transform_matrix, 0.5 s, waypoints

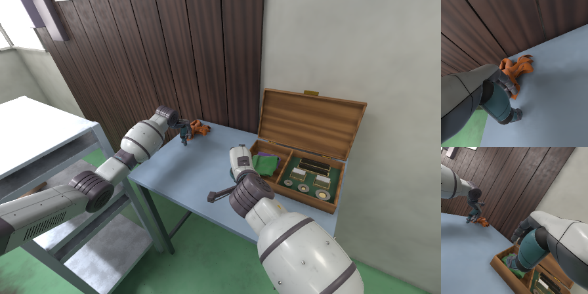R 758 -45 1042, 48 31 -82, 72 40 57, 44, tips 21 26 153, 30 90 154, 6 90 154. L 987 411 871, 0 -1 -100, -93 -37 1, 41, tips 21 -27 153, 30 -89 155, 6 -89 154. Base. Camera 289 -304 1554, 65 45 -61, 52 -85 -8
right matrix: -0.503 0.719 0.480 0.758 0.864 0.399 0.308 -0.045 0.030 0.570 -0.821 1.042; gripper: 0.044; thumb: 0.021 0.026 0.153; index: 0.030 0.090 0.154; middle: 0.006 0.090 0.154
left matrix: 0.373 -0.928 -0.003 0.987 -0.928 -0.373 -0.007 0.411 0.006 0.006 -1.000 0.871; gripper: 0.041; thumb: 0.021 -0.027 0.153; index: 0.030 -0.089 0.155; middle: 0.006 -0.089 0.154
base: 0.000 0.000 0.000

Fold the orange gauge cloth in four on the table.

right matrix: -0.503 0.719 0.480 0.759 0.864 0.399 0.308 -0.045 0.030 0.569 -0.822 1.042; thumb: 0.022 0.025 0.153
left matrix: 0.373 -0.928 -0.009 0.958 -0.928 -0.373 -0.010 0.400 0.006 0.012 -1.000 0.869; gripper: 0.040; thumb: 0.021 -0.027 0.154; index: 0.029 -0.088 0.155
